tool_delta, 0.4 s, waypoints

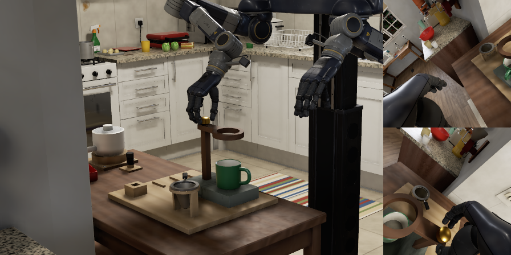R 26 429 1873, -1 100 1, -78 0 -63, 39, tips 15 19 124, 24 74 126, 6 74 125, -10 40 66, -22 39 59. L 313 365 1668, 0 100 0, 77 0 63, 96, tips 15 12 123, 21 -106 124, 4 -106 125, -13 -107 122, -28 -104 102. Base. Camera 1525, -1 24 97, 100 3 0

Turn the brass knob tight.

R499499500500500423499t500500500i500500500m500500500r500500501l500500500 L500500500500500500500 B500499500
